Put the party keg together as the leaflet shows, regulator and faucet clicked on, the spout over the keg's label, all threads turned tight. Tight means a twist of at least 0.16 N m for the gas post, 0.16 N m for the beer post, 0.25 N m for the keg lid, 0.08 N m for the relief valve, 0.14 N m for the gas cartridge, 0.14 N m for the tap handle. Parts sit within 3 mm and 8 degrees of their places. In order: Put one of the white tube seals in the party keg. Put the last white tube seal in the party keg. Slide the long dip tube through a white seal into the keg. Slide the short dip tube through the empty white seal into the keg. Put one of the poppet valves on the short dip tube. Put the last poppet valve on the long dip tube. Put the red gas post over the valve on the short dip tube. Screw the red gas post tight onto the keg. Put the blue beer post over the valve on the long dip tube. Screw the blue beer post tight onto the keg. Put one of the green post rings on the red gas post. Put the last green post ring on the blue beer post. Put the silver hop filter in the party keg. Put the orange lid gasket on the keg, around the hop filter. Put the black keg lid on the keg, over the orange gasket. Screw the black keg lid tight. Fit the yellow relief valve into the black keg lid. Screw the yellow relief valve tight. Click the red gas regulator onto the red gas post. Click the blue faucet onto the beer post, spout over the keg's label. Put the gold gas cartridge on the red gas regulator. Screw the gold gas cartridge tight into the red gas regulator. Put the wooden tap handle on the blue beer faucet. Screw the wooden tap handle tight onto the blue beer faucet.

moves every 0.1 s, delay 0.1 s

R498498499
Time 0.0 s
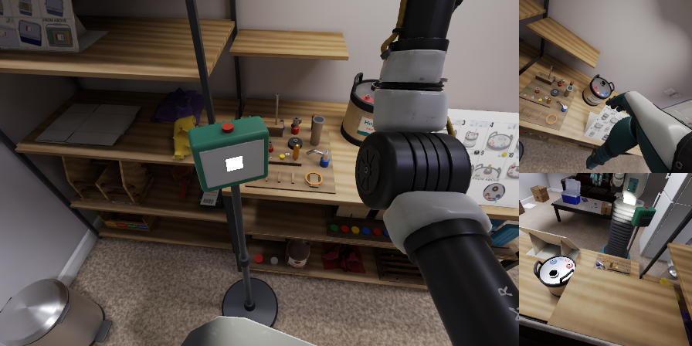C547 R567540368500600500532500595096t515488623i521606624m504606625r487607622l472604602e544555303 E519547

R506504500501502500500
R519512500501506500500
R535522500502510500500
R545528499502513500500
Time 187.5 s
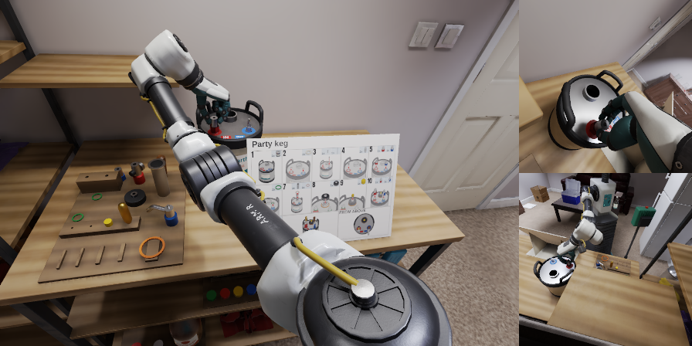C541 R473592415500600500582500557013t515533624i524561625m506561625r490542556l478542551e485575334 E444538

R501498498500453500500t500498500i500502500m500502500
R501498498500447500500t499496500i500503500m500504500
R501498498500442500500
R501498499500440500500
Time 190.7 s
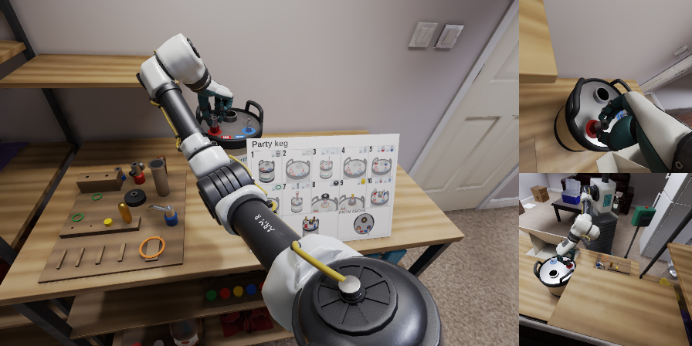C540 R473592415500600500551500586018t515530624i524563626m507563626r490541557l478541552e492585334 E444538

R501498498500439500500t500498500i500504500r500500501l501500501
R501497499500439500500i499502500r500500503l501499504
R500497499500439501500m500499500r500499503l500499503
R500497498500440501500i499499499
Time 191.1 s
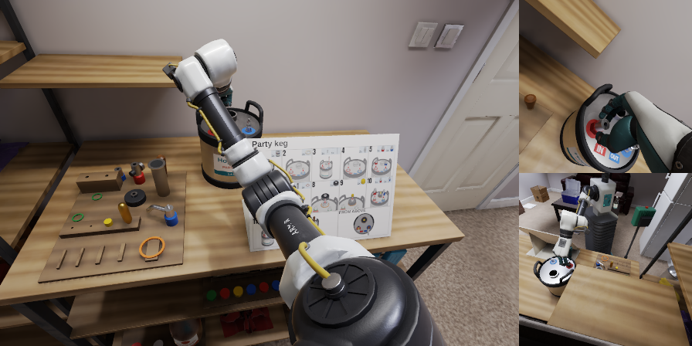C540 R473592415501600500474500597024t515528624i524567626m507567626r490541559l479540554e513592338 E444538

R500497498500441501500i500499499r499501504l500500502
R501497499500444501500t500503500i500495499m500496499r500500506l501499505
R501497500499449502500t500505500i500495500m500494499r500500505l501499504
R501497500499455502500
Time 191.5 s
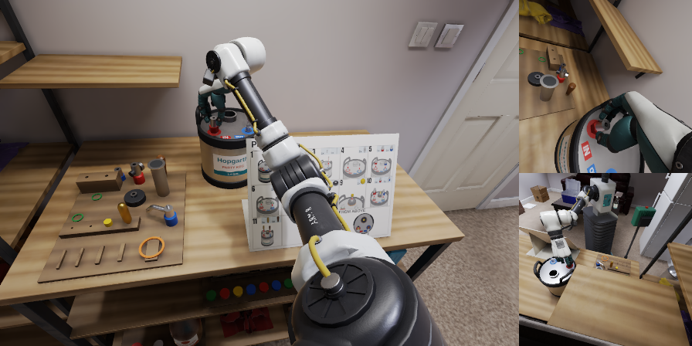C540 R473592415501600501414501552020t515529624i524564625m507564625r490540565l479539558e526584342 E444538

R501498499500459501500t500505500i500496500m499500500
R500497498501468500500t500503499i500499499m500499499
R500497497501482500500t501507498i499496499m500497499r500500497l500501498
R500498497t500506498i499497499m500497499l501500497
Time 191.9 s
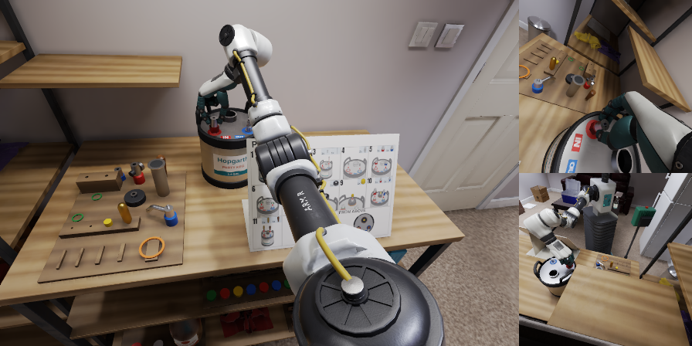C541 R473592416500600500400500506016t515531625i524562625m506562625r490540566l479539559e517573345 E444538

Rt500506498i500498499m500498499r500500497
Ri500498499r500500497l501500498
R501498498500503500500r500500497l500500498
R501498498500515500500l500500498
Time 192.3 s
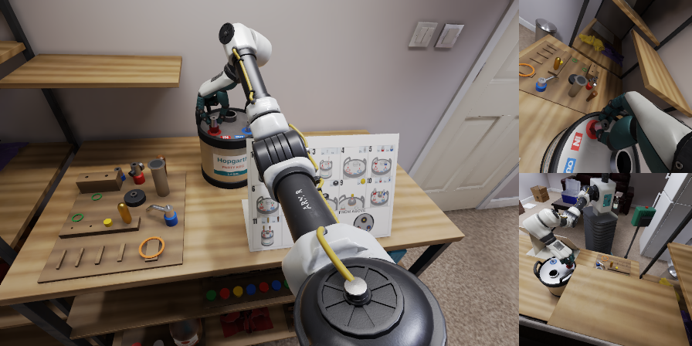C541 R473592416500600501400500504015t516531624i524562625m506561625r490540562l479539556e516572346 E444538

R501498498500528500500r500500497l500500498
R500498497500537500500
R500497497500543500500
R500498497500549500500t501506499m500497500r499501499l500501499
